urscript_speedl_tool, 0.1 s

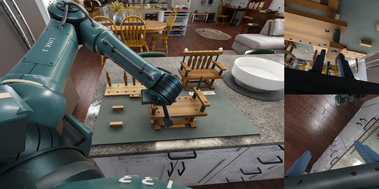R 450 93 -30, 0 100 0, -81 0 59, 110. L 46 342 361, -6 77 64, -100 -1 -8, 31. Base. Head 36 41. Camera 500, 0 65 76, 100 0 0

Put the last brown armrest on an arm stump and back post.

speedl(in_tool([0.000, 0.000, 0.000, 0.00, 0.00, 0.00]), a=5) # right
rq_move(0) # right
speedl(in_tool([0.000, 0.000, 0.000, 0.00, 0.00, 0.00]), a=5) # left
rq_move(168) # left
set_base([0.000, 0.000, 0.00])
set_head([0.00, 0.00])
